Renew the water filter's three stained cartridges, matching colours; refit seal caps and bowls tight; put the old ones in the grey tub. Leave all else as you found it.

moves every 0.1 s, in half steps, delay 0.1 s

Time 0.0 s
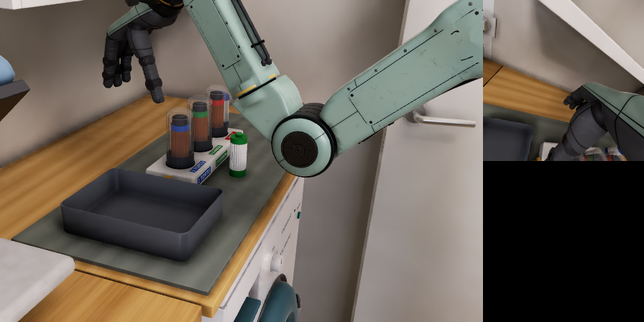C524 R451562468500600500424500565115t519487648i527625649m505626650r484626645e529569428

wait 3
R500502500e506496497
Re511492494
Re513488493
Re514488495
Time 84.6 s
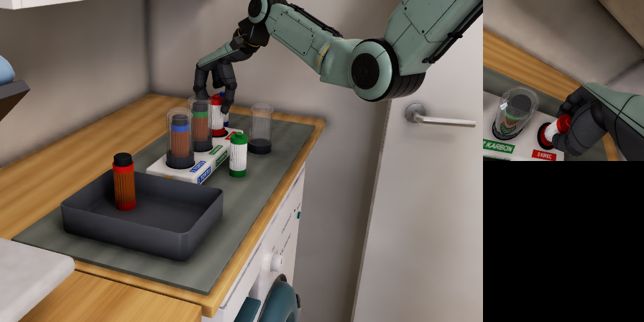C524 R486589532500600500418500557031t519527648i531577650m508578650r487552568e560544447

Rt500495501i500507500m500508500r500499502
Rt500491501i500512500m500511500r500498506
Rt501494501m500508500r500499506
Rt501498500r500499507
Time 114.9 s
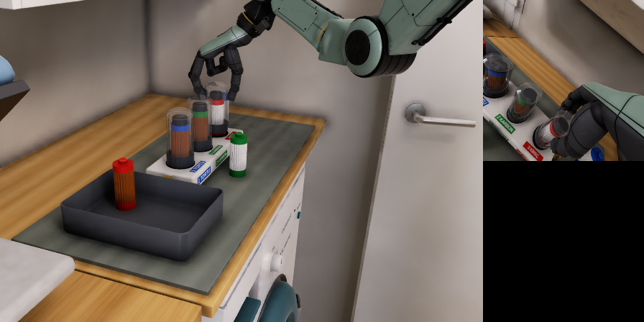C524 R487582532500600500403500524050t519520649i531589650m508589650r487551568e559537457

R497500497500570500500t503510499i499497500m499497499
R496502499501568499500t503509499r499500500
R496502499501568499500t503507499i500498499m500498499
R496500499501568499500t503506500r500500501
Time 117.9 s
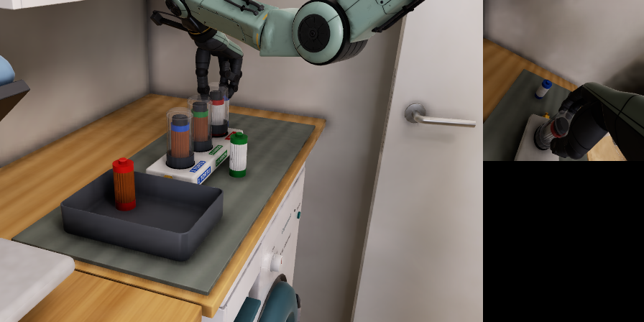C524 R486582532501600500558500581053t519519649i531591650m507591650r486552568e536531448

R500502500499432501500i500505500m501506500r500498505
R503502500501428501500r500497508
R503500500501428501500t501499500m501502500r500497508
R501500501500428500500i500501500r500499506
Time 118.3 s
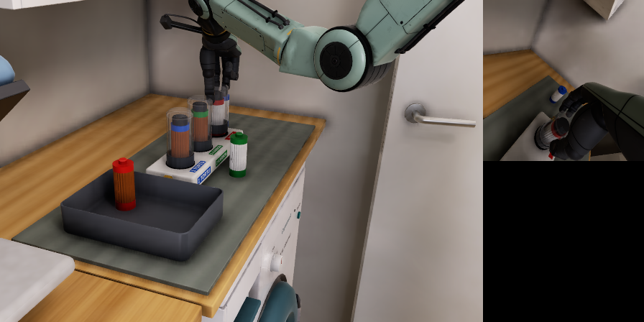C524 R486582532500600500515500599061t519516649i531596650m508597650r486549572e546540443

R500502500500430500500r500500504
R500502500499432501500
R501500501499432501500
R501500501500434503500r500500501
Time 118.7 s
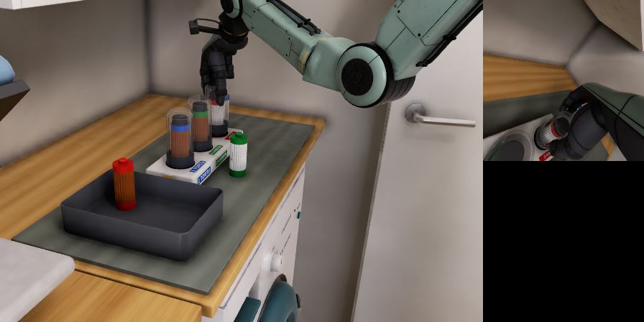C524 R486582532501600500457500590062t519516649i531596650m509597650r486548579e557545443

R503502500499434501500
R500502500499434501500
R500500500499434501500
R501500501499432501500
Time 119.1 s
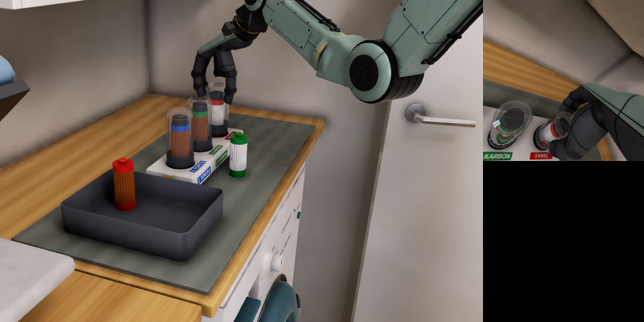C524 R486582532501600501422500563062t519515649i531596650m509597650r486548580e559544447

R501500501499432501500
R501500501497430500500
R500500500497428500500
R500500500497436500500
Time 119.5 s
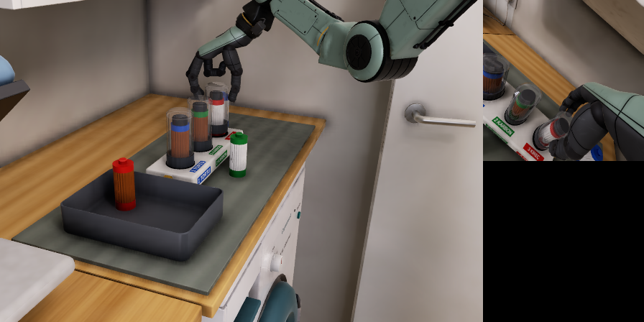C524 R486582532501600501400500509062t519515649i531596650m509597650r486548580e558534461

R500500500497442500500
R501498501499446501500
R501498501499450501500
R501498499499458499500
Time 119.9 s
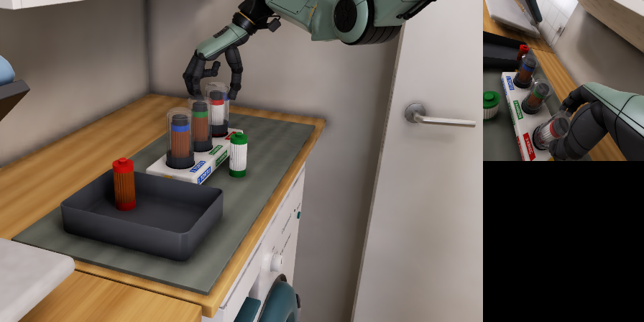C524 R486582532500600501405500470062t519515649i531596650m509597650r486548580e554524470

R500498497499470499500
R499498499500486500500
hold
hold
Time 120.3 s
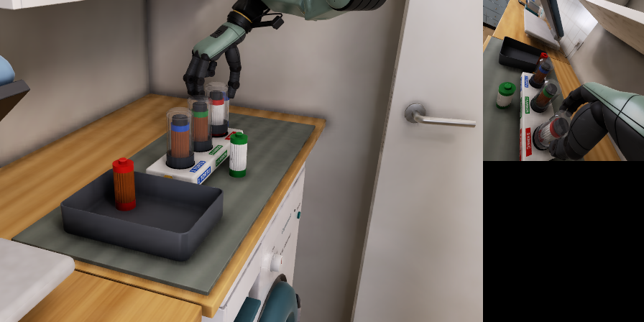C524 R486582532500600500414500449062t519515649i531596650m509597650r486548580e550512477

hold
Rt500503500i500497500m500497500
Rt500505500i500495500m500495500
Rt500505500i500495500m500495500
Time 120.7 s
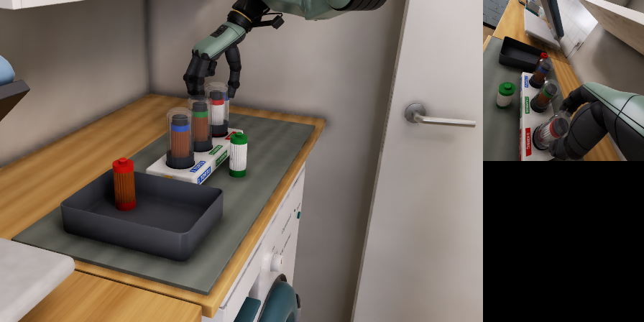C524 R486582532500600500414500449061t520516649i531596650m509597650r486548580e550512477

Rt500499500i500495500m500495500
Rt500505500i500499500m500499500r500500499
Rt501513498i499496499m499496498r500500497
Rt501521496i499493498m499493497r500500496
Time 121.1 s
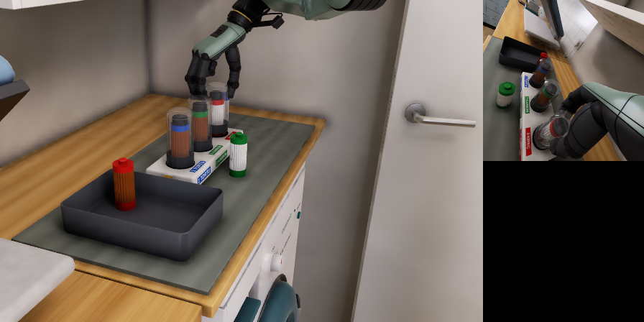C524 R486582532500600500414500449052t520519649i531590650m509591650r486548579e550512477

Rt501522496i499492499m500492498r500500496
R499500499500506500500t501523495i499488498m500491498r500500497
R499500499500520500500t502522496r500500497
R499500499500536500500t502521496i499489498r500501497
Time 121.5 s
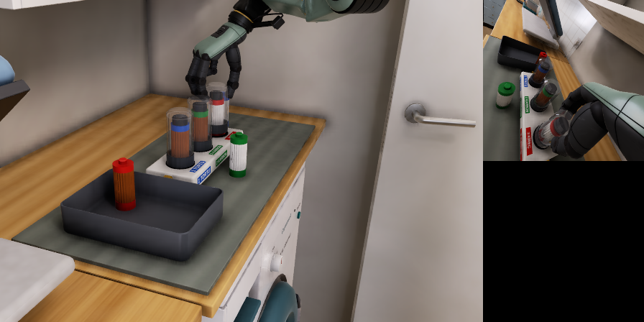C524 R487582532500600500411500455048t519522648i531589650m508588649r486549574e552516475

R499500499500546500500t502519497i499491499m500493499r500501497
R497500497500550500500t502516497i499493499m500494499r500501497
R497500497500556500500t502513498i499494499m500495499r500501497
R497502497500564500500t502511499i500495500m500497500r500501497
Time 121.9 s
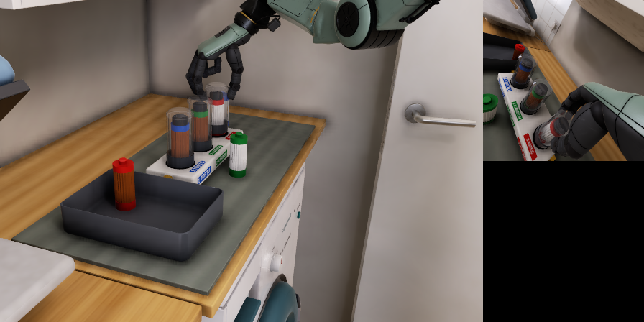C524 R487582532500600500401500486048t519521648i531589650m508588649r486550570e555527467

R497500497500570500500t502511499r500501498
R497500497500572500500t502510499i499496500r500501498
R497502497501570499500t502509499i499497499m500498499r500501499
R497502497501570499500t503507499i499498499m500499499
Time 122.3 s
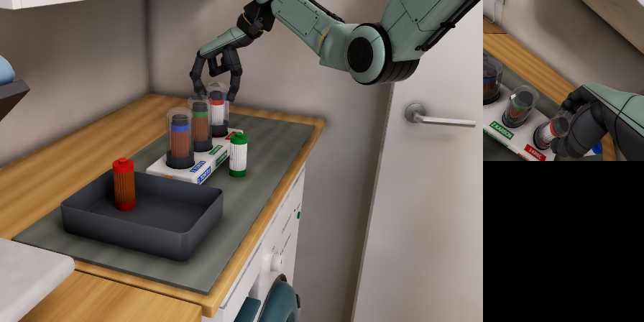C524 R487582532500600499410500543049t518520649i531589650m508589649r486551567e560541452

R496502499501568499500t503506500m500499500r500500502
R496500499501568499500t503508499i500497500m500498500
R496500499501568499500t504513498i500495499m500496499
R496500499503566500500t504516498i500494499m500495499
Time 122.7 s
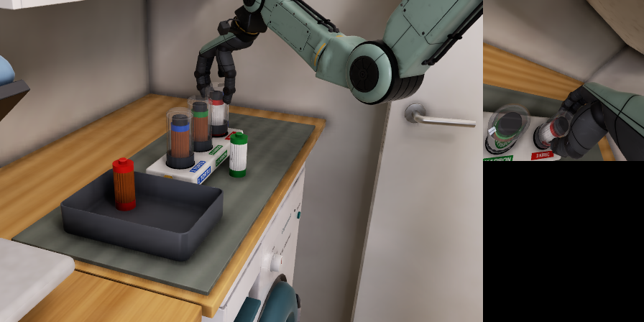C524 R487582532500600499438501578050t518520649i531589650m508589649r486551569e559545445

R496500499503566500500t504515498r500500499
R496500499500568500500t504514498
R496500499499568499500t504513498m500496499
R494500500500570497500t504512498i499495499r500500499
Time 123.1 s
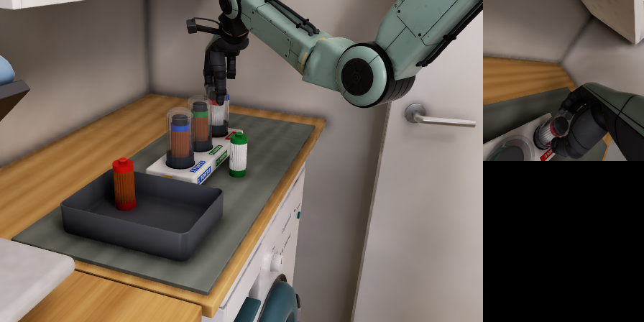C524 R487582532499600499484500599049t519521649i531589650m508589649r486551568e554545441

R494500500501572499500t504510499i499496500m500497499
R494500500501574499500t504511499
R494500500499576499500t504512499i499495500
R494500500499566499500
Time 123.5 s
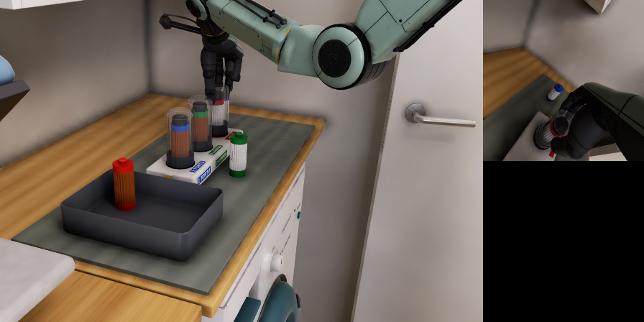C524 R487582532500600500537500593049t519521649i530590650m508589649r486551567e544539444

R494500500500550497500
R496500501501532499500t504509499
R496500501500514500500t504508499i500495499
Rt504507499
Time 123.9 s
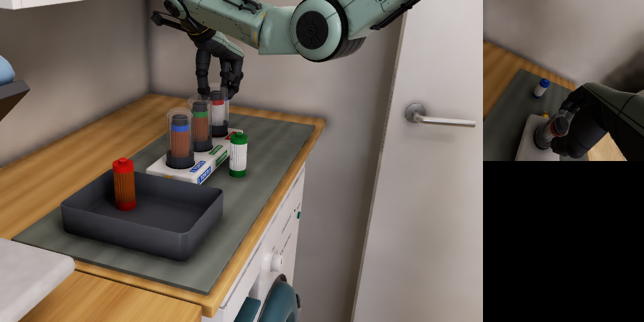C524 R487582531500600500566500575049t519522649i530590650m508590649r486551567e535529449

hold
Rt504508499
R499500501t505510499
hold
Ri499495499
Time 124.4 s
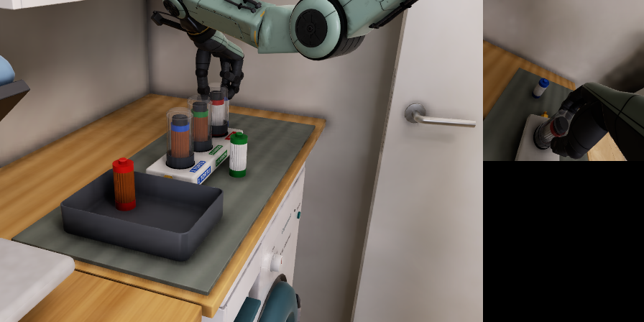C524 R487582531500600500566500575049t519521649i531590650m508589649r486551567e535529449

hold
Rt502506500i500497500m500498500
R496500501500498500500t500501500i500499500m500499500
R493500501500496500500t500499500i500501500m500501500
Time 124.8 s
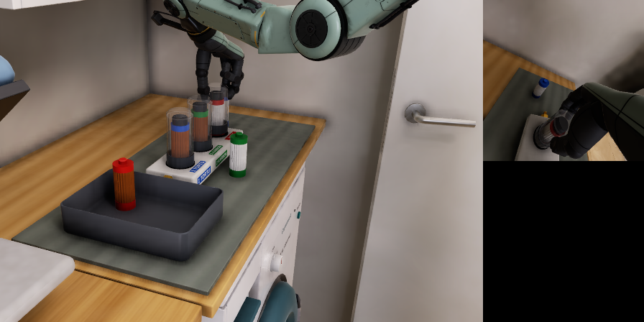C524 R487582531500600500565500576050t520521649i530590650m508589649r486551567e535529449

R494500500500492500500
R496500501500486500500t501499500i500501500m500501500
R497500500500476500500i500501500m500501500
R499500499500460500500t500496500i500504500m500504500
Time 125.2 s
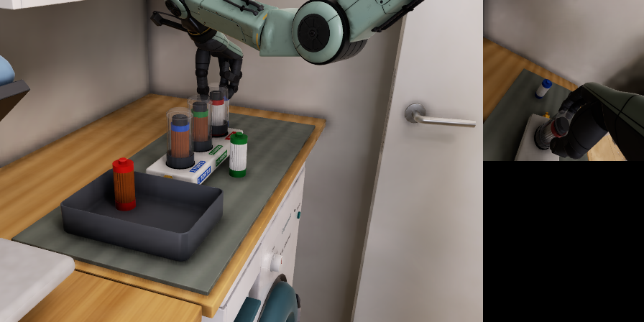C524 R486582532500600500559500581053t520520649i530591650m508592649r486551567e536530448

R501502499500442500500t500496500i500505500m501505500r500498505
R503502500500430500500m501505500r500499506
R503500500500428500500m500502500r500499506
R500500500499428501500r500499506
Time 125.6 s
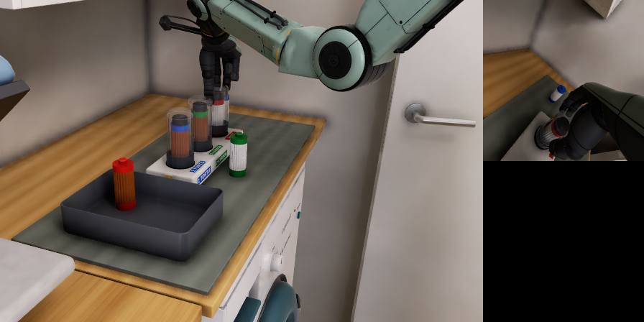C524 R486582532501600500517500598062t520516649i530596650m509597650r486550572e545539443

R501500501500428503500r500499506
R501500501500430503500r500499504
R500500500501434501500
R500500500500434500500r500500501
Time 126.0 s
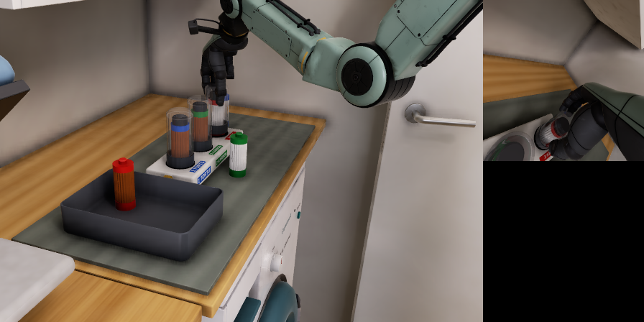C524 R486582532501600500465500594062t520516649i530596650m508597650r486549579e554545441

R501502499499434501500
R501502501497434503500
R501502501499434501500
R501500501499434501500
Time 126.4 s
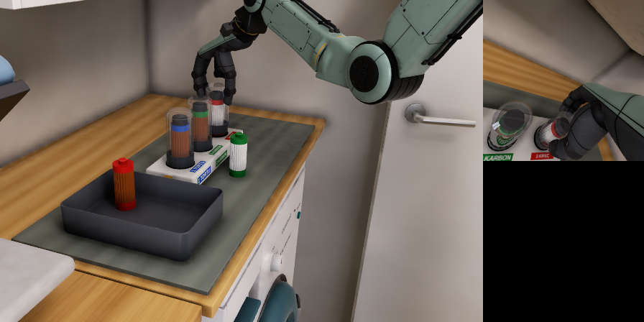C524 R486582531501600501424500565062t520515649i530596650m508597650r486549580e559545445

R501498501499432501500
R500500500499430501500
R500500500497430500500
R501500501497432500500
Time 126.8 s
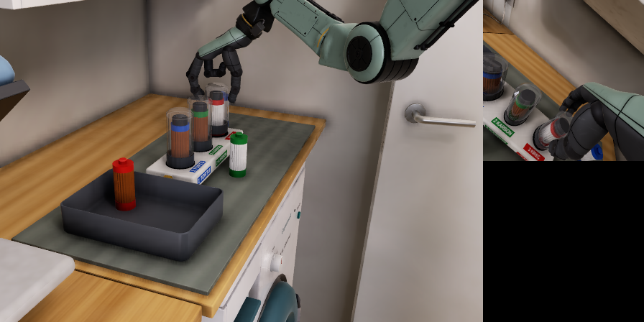C524 R486582531500600501402500518062t520515649i530596650m508597650r486549580e559539455

R501498501497438500500
R500498500497444500500
R500498500499448501500
R500498500500452500500
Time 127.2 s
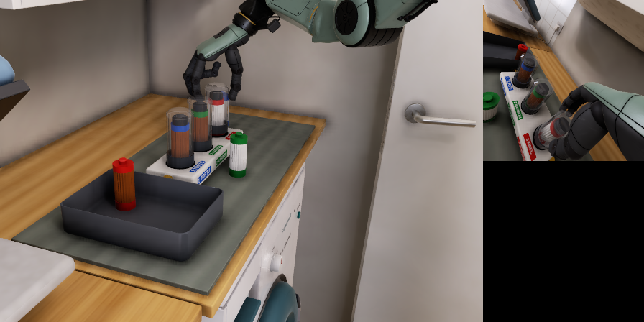C524 R486582532500600501404500472062t520515649i530596650m508597650r486549580e555526468

R500498500499460499500
R500498500499474499500
hold
hold
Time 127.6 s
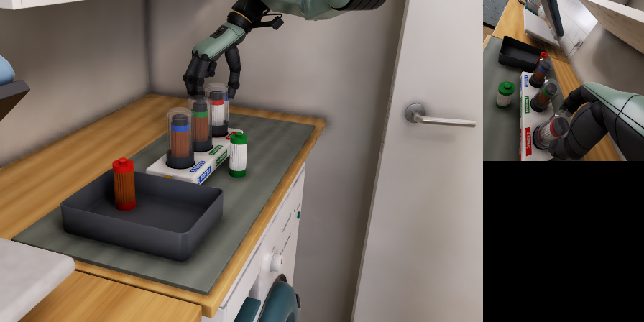C524 R486582532500600500414500449062t520515649i530596650m508597650r486549580e550512477

Rt500501500i500499500
Rt500504500i500496500m500496500
Rt500505500i500495500
Rt500505500i500495500m500495500
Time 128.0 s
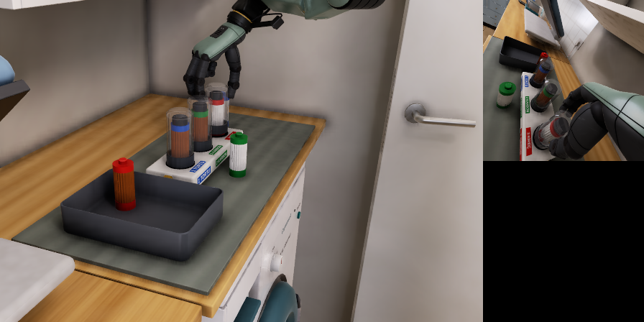C524 R486582532500600500414500449056t520518649i530593650m508594650r486549580e550512477

Rt500499500i500496500m500495500
Rt500503500i500499500m500499500
Rt500511498i500496499m500498499r500500498
Rt501520496i499492498m500494498r500500496
Rt501523496i499491498m500492498
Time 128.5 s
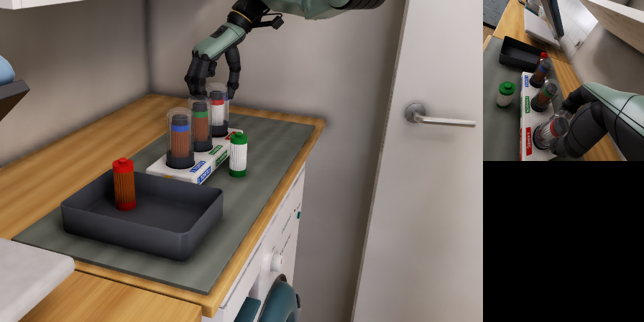C524 R486582532500600500414500449051t520520649i530590650m508591649r486549579e550512477

R499500499500510500500t501523495i499488498m500491498r500500497
R497500497500526500500t501522496i499487498r500500497
R497500497500540500500t502521496i499488498r500500497
R499500499501548501500t502520497i499490499m500493499r500501497
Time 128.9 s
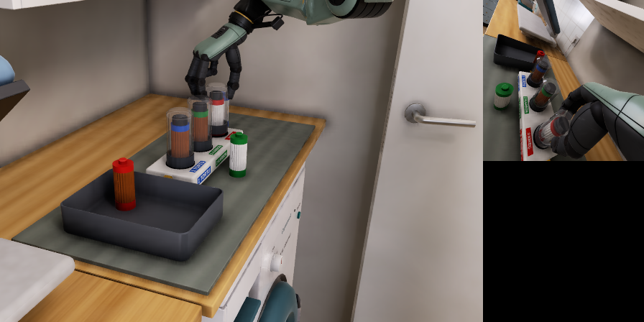C524 R486582532500600500410500457048t519522648i531589649m508588649r486549574e552517474

R499500499501552501500t502517497i499492499m500495499r500501497
R497500497500558500500t502514498i499493499m500496499r500501497
R496500499500566500500t502512498i499494499m500497499r500501497
R496500499500570500500t503509499i499496500m500498500r500501497
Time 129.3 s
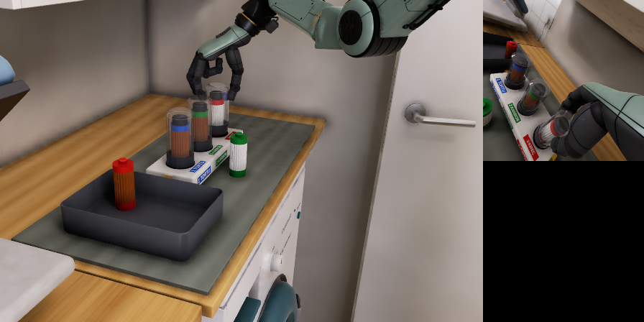C524 R487582532500600500400500495048t519521648i531589650m508589649r486550570e557532463

R497500497500572500500r500501498
R497500497501572501500t503510499r500501499
R497500497501570501500
R496500499501568499500t503509499
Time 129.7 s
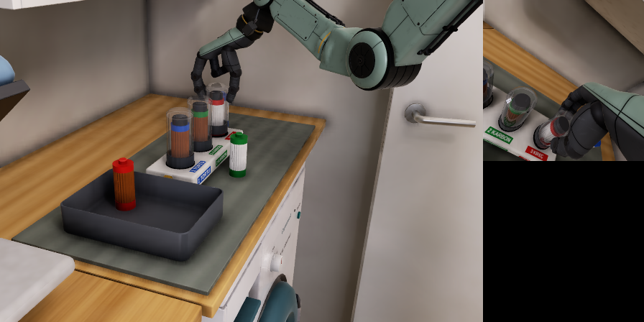C524 R487582532500600500415500552049t519520649i530589650m508589649r486551567e560544448

R496500499501566499500t503508499m500499499
R496500499500566500500
R496500499500568500500i500497499
R496500499501568499500t504510499i500496499m500498500
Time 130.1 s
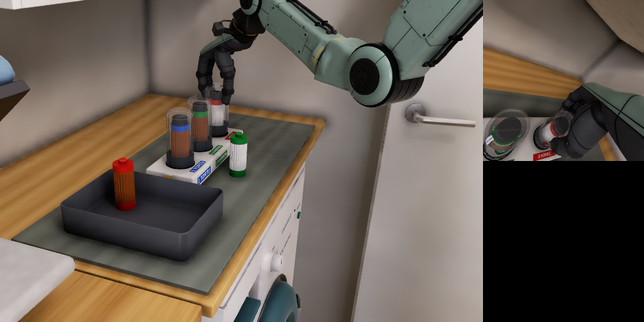C524 R487582532500600499445500584050t519520648i530589650m508589649r486552567e558546443

R494500497501568499500t504513499i500494499m500496500
R493500498501568499500t504516498i499493499m500495499
R494500500501570499500t504515498
R494500500501574499500t504513498m500496499
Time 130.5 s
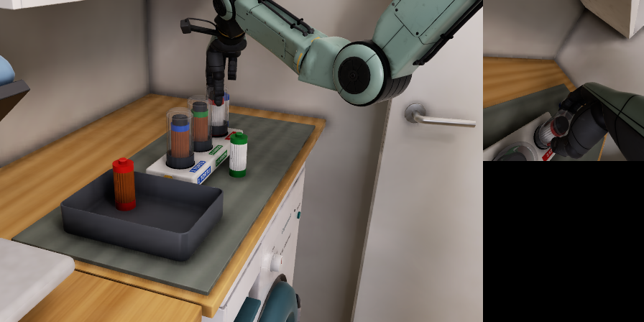C524 R487582532500600500500500600049t519521649i531589650m508589649r486552567e549542442

R494500500499576499500t504511499i499494499
R494498500499574499500t504510499m500497499
R494498500501562499500i500495499
R494500500501546499500
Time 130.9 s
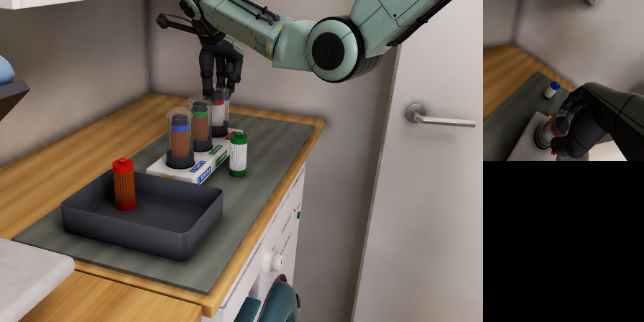C524 R487582532500600499547501588049t519521649i530590650m508589649r486552567e540535446

R496500501500528500500t505510499i500494499
Rt505511498i499493499m500495499
Rt505512498
hold
